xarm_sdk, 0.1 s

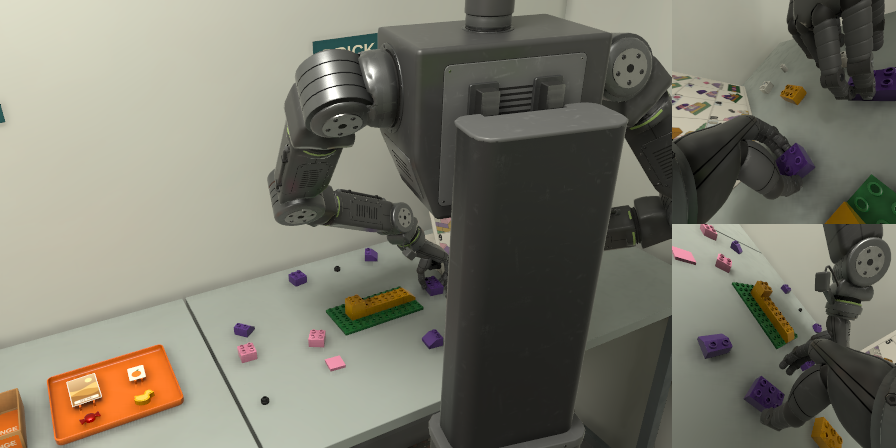R 250 -98 47, 1 1 -100, 84 54 1, 54, tips 13 6 104, 20 73 105, 5 72 105, -8 34 55, -18 33 50. L 386 -81 18, 0 0 -100, -6 100 0, 27, tips 13 -17 104, 20 -57 105, 5 -57 105, -8 -34 55, -18 -33 50. Base. Camera -761 405 817, 86 -20 -46, -24 -97 -3
right.set_servo_cartesian([249.9, -97.6, 47.2, 179.5, -0.1, 122.8])
right.set_gripper_position(573)
right.move_thumb(12.6, 5.6, 104.3)
right.move_index(19.8, 72.7, 105.3)
right.move_middle(5.5, 72.3, 104.8)
right.move_ring(-8.0, 34.2, 55.2)
right.move_little(-17.7, 32.9, 49.8)
left.set_servo_cartesian([386.2, -81.1, 18.0, -179.9, -0.1, -176.7])
left.set_gripper_position(290)
left.move_thumb(12.5, -16.7, 104.1)
left.move_index(19.6, -56.8, 105.2)
left.move_middle(5.4, -56.7, 105.1)
left.move_ring(-8.2, -33.5, 55.4)
left.move_little(-18.0, -33.1, 49.9)
base.move(0.0, 0.0, 0.0)

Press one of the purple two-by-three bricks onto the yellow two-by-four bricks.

right.set_gripper_position(577)
right.move_thumb(12.1, 5.8, 104.4)
right.move_index(19.7, 72.9, 105.3)
right.move_middle(5.4, 72.5, 104.8)
right.move_little(-17.4, 33.0, 49.4)
left.set_servo_cartesian([385.9, -79.8, 37.0, -179.9, -0.2, -180.3])
left.set_gripper_position(120)
left.move_thumb(15.4, -49.0, 93.2)
left.move_index(17.7, -41.8, 100.7)
left.move_middle(4.4, -41.9, 99.2)
left.move_ring(-8.2, -33.5, 52.9)
left.move_little(-17.0, -33.1, 47.8)
base.move(0.1, 0.1, 0.0)
